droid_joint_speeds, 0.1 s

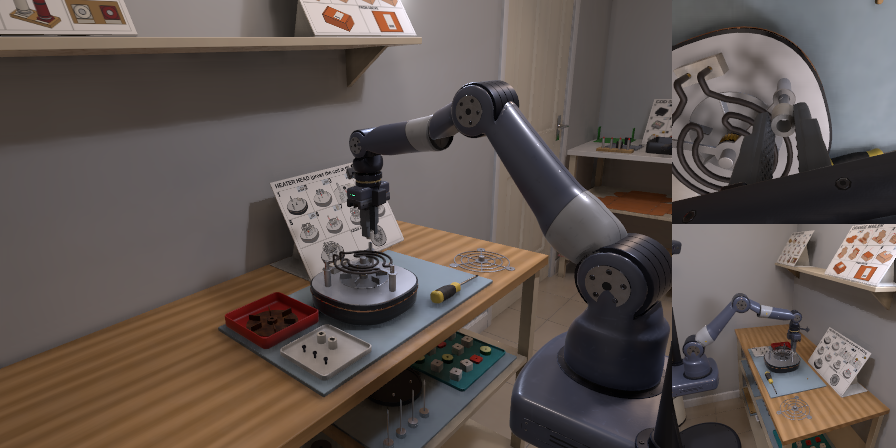R joints 7 52 48 0 79 -6, 651 -73 167, 0 0 -100, -2 -100 0, 19. Torso joints 539. Base. Camera -108 803 571, 67 -67 -31, -72 -69 -5

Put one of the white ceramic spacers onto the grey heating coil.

[0.00, 0.01, 0.06, 0.00, -0.07, 0.00, 1.00, 0.000, 0.000, 0.000, 0.00]
